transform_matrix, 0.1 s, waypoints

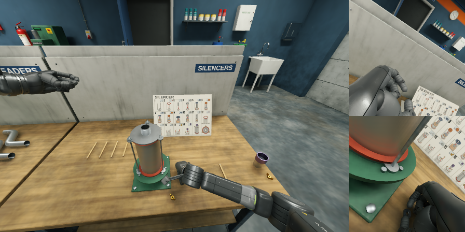R 450 -69 -4, 1 0 -100, 99 14 1, 9, tips 18 30 107, 18 64 108, 6 43 74, -10 40 66, -21 39 59. L 591 313 469, 32 -88 -34, -94 -34 0, 7, tips 18 -31 107, 18 -63 108, 7 -44 74, -10 -40 66, -22 -39 59. Base. Head -5 31. Camera 108 -6 627, 82 -7 -56, -9 -100 1
right matrix: -0.141 0.990 0.006 0.450 0.990 0.141 0.002 -0.069 0.001 0.006 -1.000 -0.004; gripper: 0.009; thumb: 0.018 0.030 0.107; index: 0.018 0.064 0.108; middle: 0.006 0.043 0.074; ring: -0.010 0.040 0.066; little: -0.021 0.039 0.059
left matrix: 0.119 -0.940 0.320 0.591 -0.322 -0.341 -0.883 0.313 0.939 0.002 -0.343 0.469; gripper: 0.007; thumb: 0.018 -0.031 0.107; index: 0.018 -0.063 0.108; middle: 0.007 -0.044 0.074; ring: -0.010 -0.040 0.066; little: -0.022 -0.039 0.059
base: 0.000 0.000 0.000
head: -0.087 0.547

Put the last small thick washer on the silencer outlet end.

right matrix: -0.155 0.988 0.006 0.450 0.988 0.155 -0.003 -0.069 -0.004 0.005 -1.000 -0.005; gripper: 0.003; thumb: 0.018 0.033 0.107; index: 0.019 0.057 0.108; middle: 0.006 0.044 0.074; ring: -0.010 0.040 0.065; little: -0.022 0.039 0.059
left matrix: 0.117 -0.940 0.320 0.591 -0.327 -0.341 -0.881 0.313 0.938 -0.002 -0.347 0.469; thumb: 0.018 -0.030 0.106; index: 0.019 -0.064 0.108; little: -0.021 -0.040 0.059
base: 0.000 0.001 -0.001
head: -0.071 0.547
